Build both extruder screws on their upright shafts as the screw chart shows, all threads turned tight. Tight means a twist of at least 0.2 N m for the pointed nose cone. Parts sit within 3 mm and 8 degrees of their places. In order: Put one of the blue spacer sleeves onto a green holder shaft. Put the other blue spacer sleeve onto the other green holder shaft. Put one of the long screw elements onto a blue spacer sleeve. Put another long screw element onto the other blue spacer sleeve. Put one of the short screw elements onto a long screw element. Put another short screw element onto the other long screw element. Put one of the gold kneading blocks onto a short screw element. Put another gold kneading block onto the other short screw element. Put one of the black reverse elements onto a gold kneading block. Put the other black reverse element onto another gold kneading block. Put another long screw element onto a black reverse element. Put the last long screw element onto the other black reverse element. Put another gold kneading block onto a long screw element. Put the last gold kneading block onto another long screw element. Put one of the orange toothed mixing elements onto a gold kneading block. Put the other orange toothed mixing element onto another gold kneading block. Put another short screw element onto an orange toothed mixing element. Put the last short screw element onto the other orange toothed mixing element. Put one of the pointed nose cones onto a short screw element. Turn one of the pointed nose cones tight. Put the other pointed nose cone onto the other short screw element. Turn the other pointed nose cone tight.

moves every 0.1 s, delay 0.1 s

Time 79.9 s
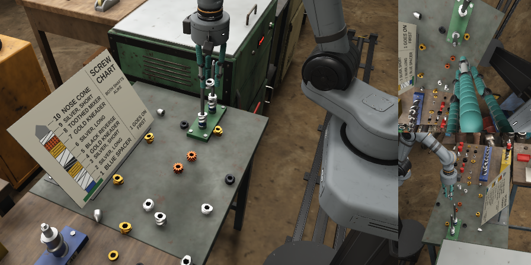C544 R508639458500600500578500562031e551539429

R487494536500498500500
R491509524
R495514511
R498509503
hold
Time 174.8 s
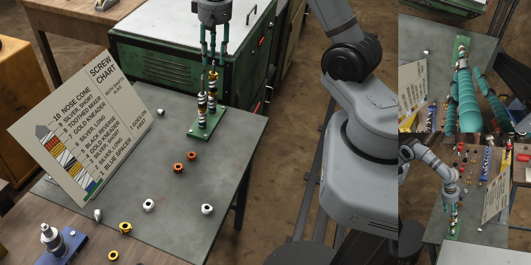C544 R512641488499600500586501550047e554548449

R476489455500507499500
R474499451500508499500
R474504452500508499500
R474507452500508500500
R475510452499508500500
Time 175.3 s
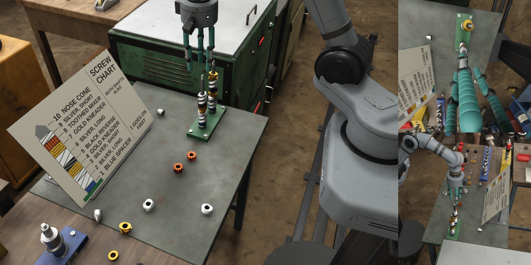C544 R499638463500600501592500538047e547544435

R475513453499508500500e483504482
R475516454500508500500
R476519455500507500500
R476521455500507501500
R477523456500507501500
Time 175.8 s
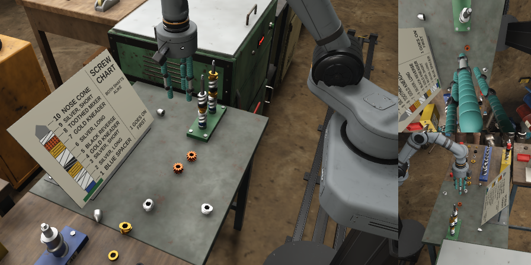C544 R486646438501600500597499524047e535547424

R477523457499507501500
R477524457499507500500
R477525457500507500500
R477525457500507501500
R477524457500507501500
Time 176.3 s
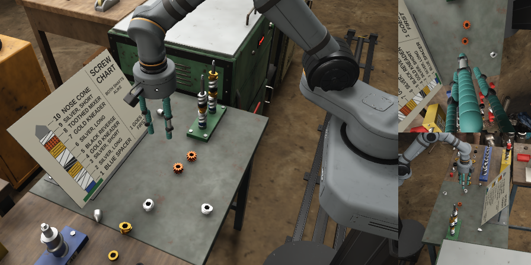C544 R473660414501600500599499511047e520555411

R477524457500508501500
R477525457500508501500
R476525457500507501500
R476524457500507501500
R477524457500507501500e480527471
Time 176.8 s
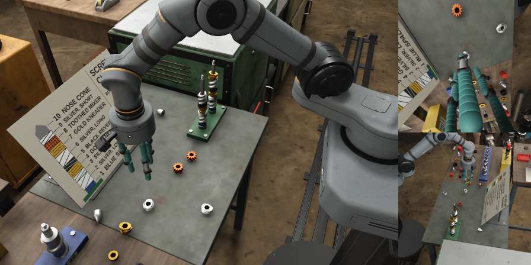C544 R461673391501600500600499497047e506567395

R477525458500507501500e481532472
R479529463500506501500e482531473
R484535472500504501500e484532478
R490535482500503502500
R495528494
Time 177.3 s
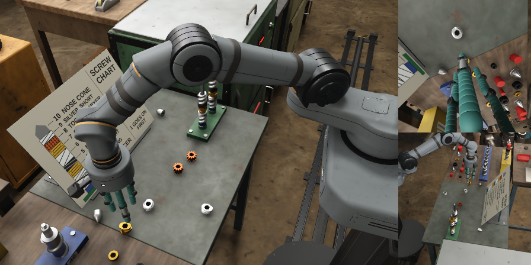C544 R451687372501600501599499486047e498581383

R498517501
R499508502
R500502501
hold
hold
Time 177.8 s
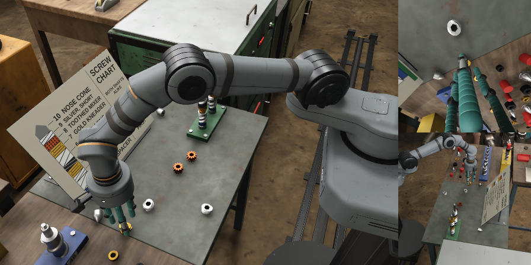C544 R450696371500600500599500485047e496587382

hold
R500506500
R500512499
R501515499
R501514500
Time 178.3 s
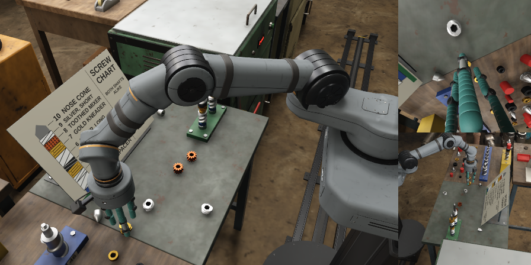C544 R450698371500600500599500485047e496589381

R500508500
hold
hold
hold
R500500500500500499479
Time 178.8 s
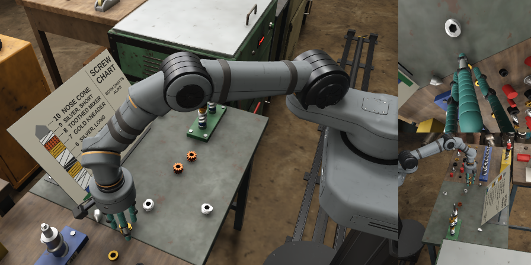C544 R450702370500600500599501485047e495592381

hold
R500500500
hold
hold
hold
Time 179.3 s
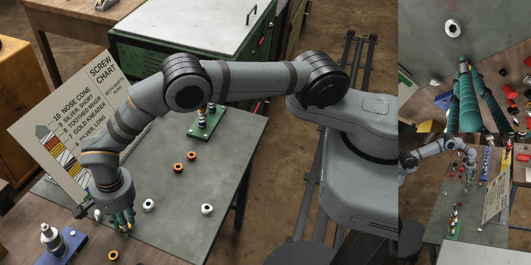C544 R450702371500600500599500485031e495592381

hold
hold
R500490500
R500478501
R504465507500501500500
R509459516500502500500
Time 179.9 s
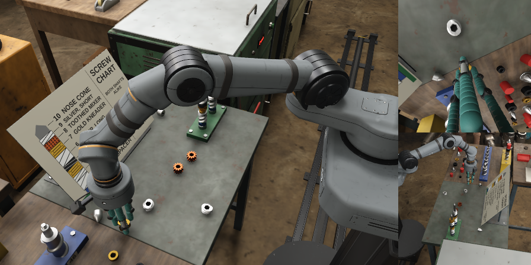C544 R450694372500600500599500485031e497585382

R515463528499504500500
R521470538499506499500
R524475543500507498500
R525476544500507499500
R525476543500507499500
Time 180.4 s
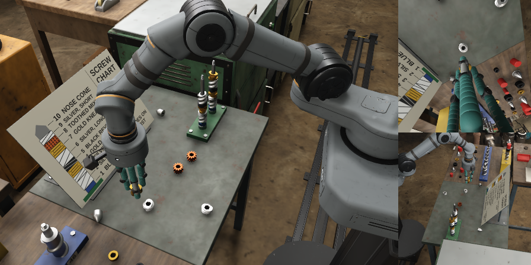C544 R459678389499600500597501476031e505570394

R525476543500507499500
R524476544500507499500
R524477544500507499500
R524477544500507498500
R524476543501507499500
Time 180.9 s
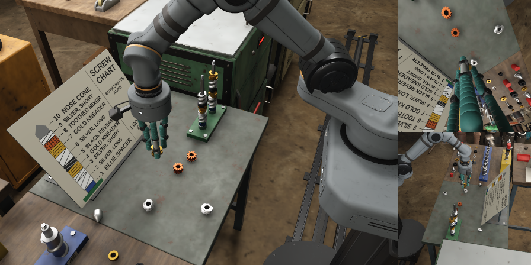C544 R474664415499600499593500462031e521555413

R523476543501507499500e528486525
R524476543500507499500
R523477544500507499500
R524477544500507499500
R523477543500506499500
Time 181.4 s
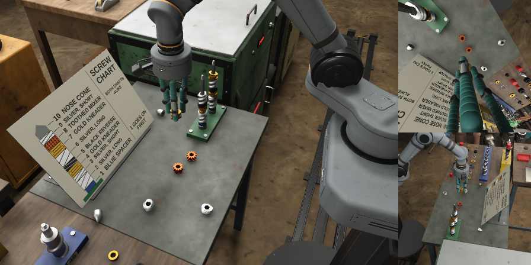C544 R486652436500600500588500452031e533549423

R523476543500506500500
R523476543500507500500
R524477543500507499500
R523479542500506499500
R520483538501506500500
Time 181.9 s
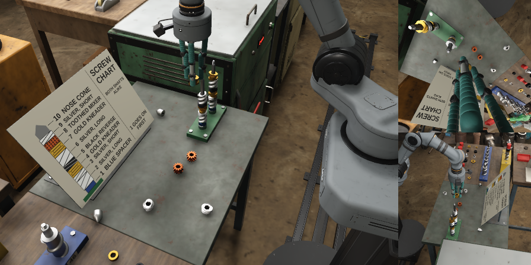C544 R500639461500600499580500441031e548544436

R514497527501504500500
R507510514500502500500
R502510505
hold
R500500499501500500500
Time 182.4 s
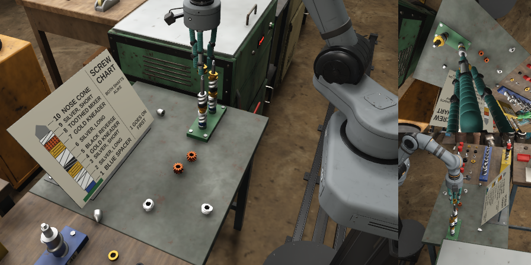C544 R504640469500600499578500437031e550544440

hold
R500500500
hold
R500504500
R500509500500501500500
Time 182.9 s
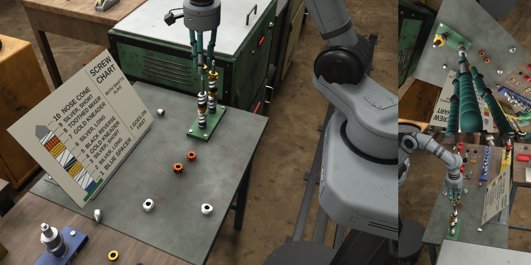C544 R504640469500600500578500437031e550544439

R500512500
R500512500
R500512500
R500512500
R500513500
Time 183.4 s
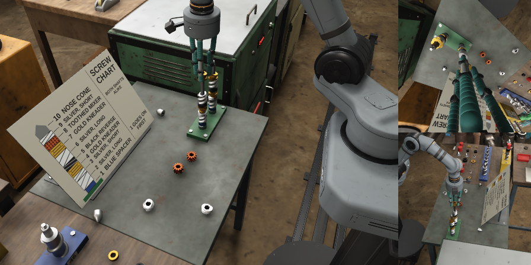C544 R504646469500600500577500437031e548546441

R500515500
R500520500
R500524500
R499521500
R500514500
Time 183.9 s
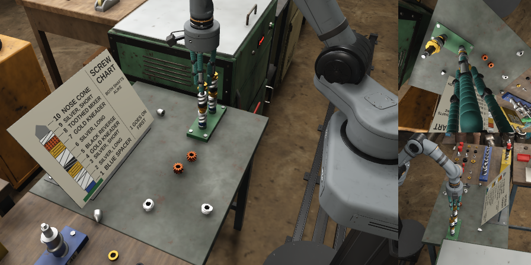C544 R504658469500600500577500437031e544550443

R500506500
R500502500
hold
hold
R500500500500500500516
hold
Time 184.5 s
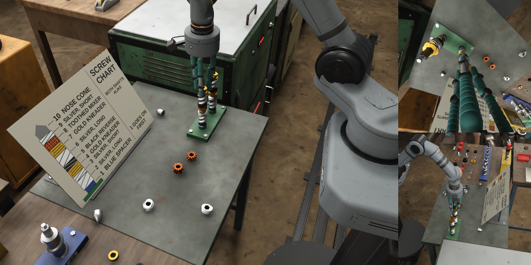C544 R504660469500600500577500437031e544551444

hold
hold
hold
hold
R500498500
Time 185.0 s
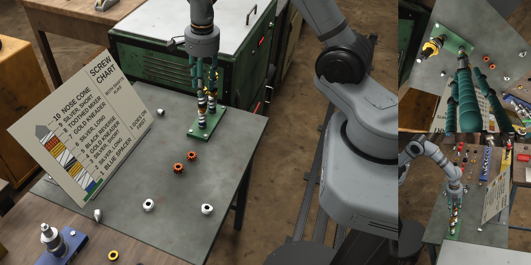C544 R504660469500600500577500437047e544551444

R500489500e506498499
R500478500
R500463500
R499455497500499500500
R495462485500495499500
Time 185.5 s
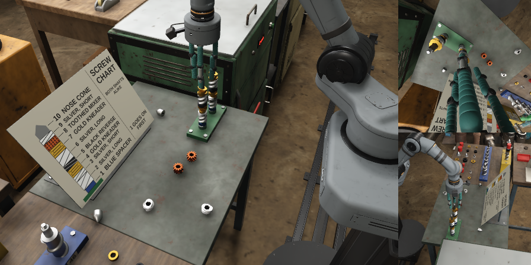C544 R504648469499600500577501437047e547547442

R490478472500490499500
R488507466499489499500
R489533466499489499500
R491547470500490500500
R492549473500491500500
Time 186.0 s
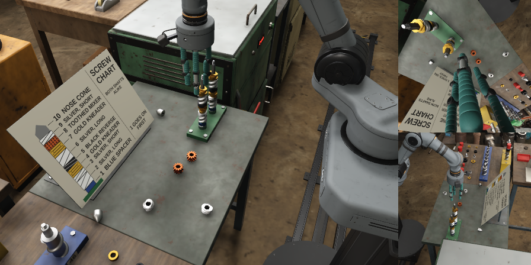C544 R499649454500600500587500451047e546544434

R493549474500491500500
R493550475500491501500
R493551476500492501500e474526495
R493551478500493501500e474531495
R495550483499494501500
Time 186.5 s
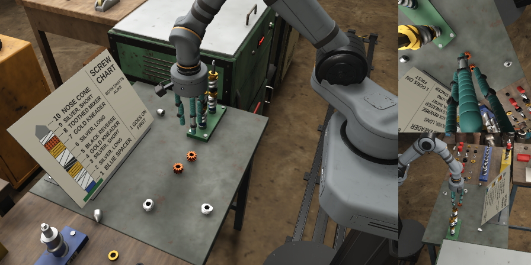C544 R495679439501600500594499467047e528558430

R496548489499496501500
R497539495
R499527498
R500513500
hold
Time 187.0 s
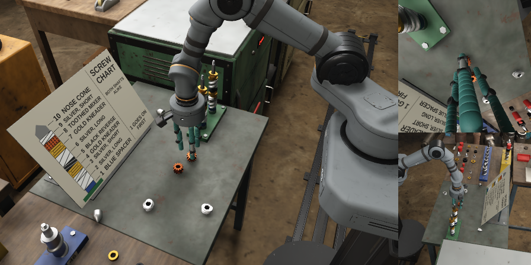C544 R493697436501600500595499470047e520571430

hold
R502502499
R503505498
R502508499
R501511500
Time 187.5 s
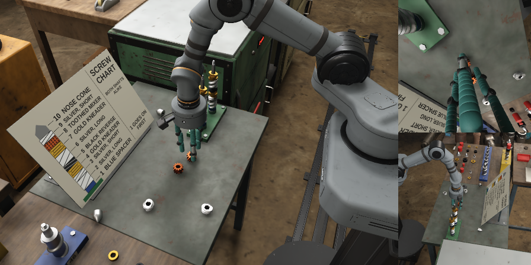C544 R494699436500600500595500470047e519572430

R500512500
R499510500
R500506500
R500502500
hold
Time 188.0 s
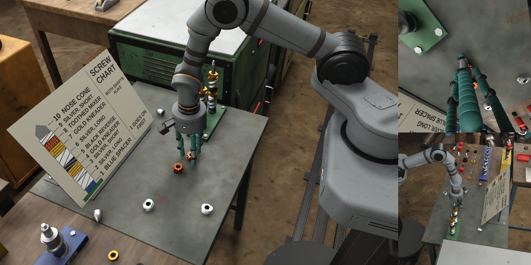C544 R494703436500600500595500470047e518576431

hold
R500500500501500500479
hold
hold
hold
hold
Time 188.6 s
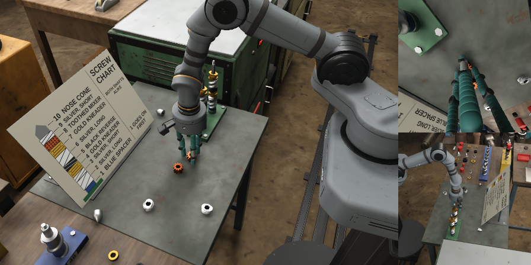C544 R494703436500600500595500470032e517576430

hold
hold
hold
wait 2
R500491500
R500480500
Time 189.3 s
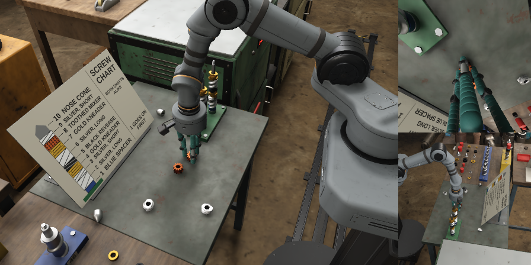C544 R494703436500600500595500470031e517576430

R500467501
R502457503499499500500
R503452508
R504451512500499499500
R505451514500499499500
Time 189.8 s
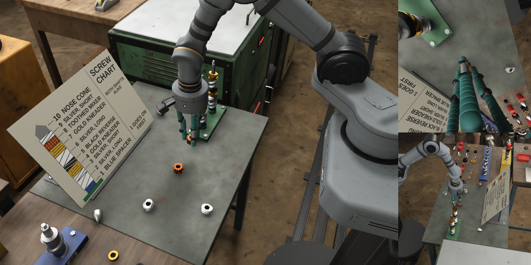C544 R495679439499600500596501471031e529558430

R505451514500499499500
R505451515500498499500
R505452517
R506453519500498499500
R508455523500498499500
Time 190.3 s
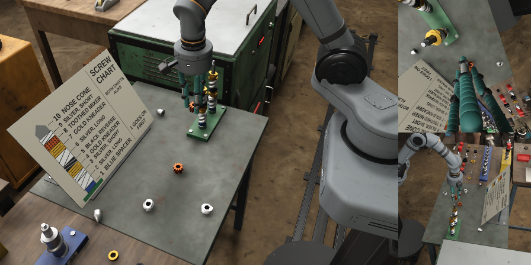C544 R498653447499600500597501474031e544545431

R510459529500497500500
R512465535500497500500
R514474541500497499500
R515483546500496499500
R516491549500495500500
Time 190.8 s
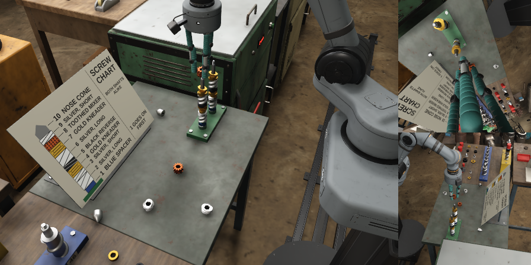C544 R505637464500600500598500479031e551542435

R517497549500495500500e508511527
R517503546501496500500
R515507541501497500500
R509512526501498500500
R503515512
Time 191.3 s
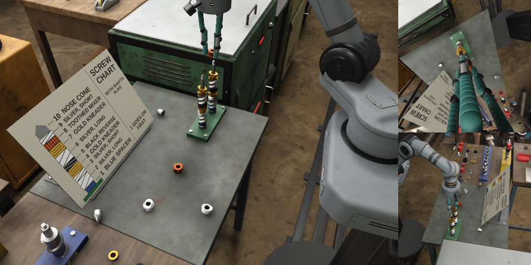C544 R513637488500600499599500487031e554547449

R501510503
hold
R500499500500500501500
hold
hold
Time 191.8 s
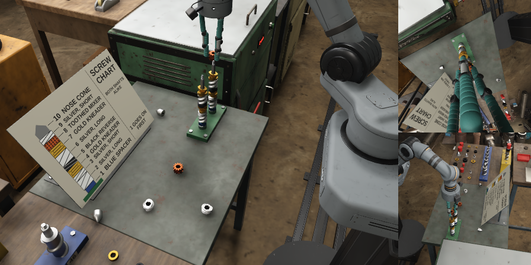C544 R514641490499600500599501487031e554549451

R500505500
R500510499500499499500
R500512499
R500512500
R500512500
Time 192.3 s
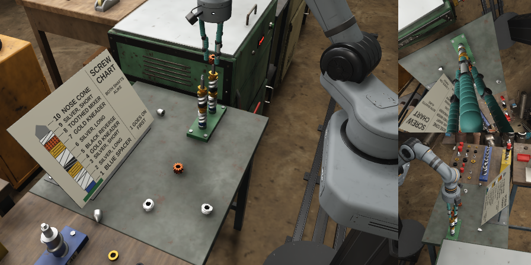C544 R514645490501600500599499488031e553551452

R500512500
R500513500
R500514500
R500514500
R500512500
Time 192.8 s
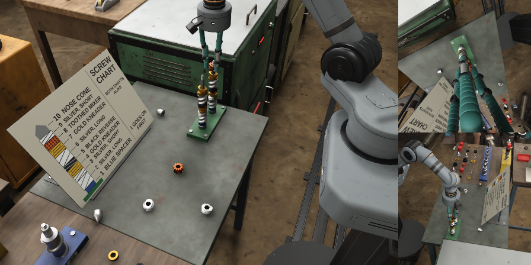C544 R514653490501600500599499488031e551553454

R500506500
hold
hold
R500500500500500500516
hold
hold
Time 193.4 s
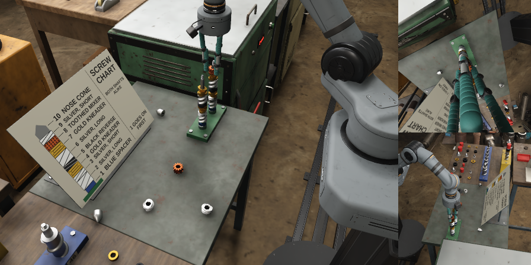C544 R513655490500600500599500488034e551553454

hold
hold
hold
R500495500
R500486500
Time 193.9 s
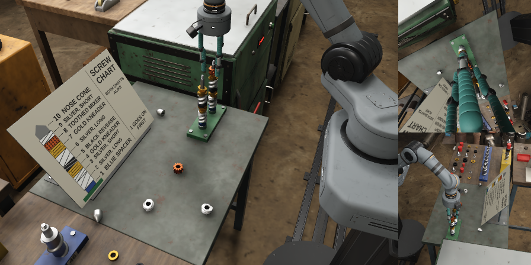C544 R513654489500600500599500488047e551553454

R500474499
R499463497
R494463487500501500500
R486474471500503500500
R481488458500503499500
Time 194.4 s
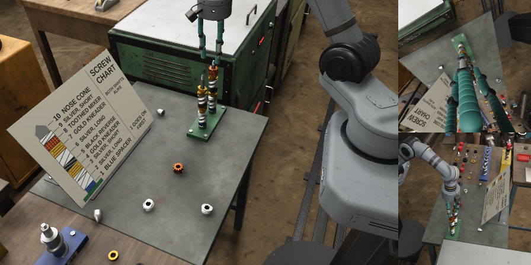C544 R512639486499600500599501487047e554546447

R478497454500503499500
R478504454499504500500
R480512455499504500500e489499482
R481519457500503500500e487502484
R482525459500503500500
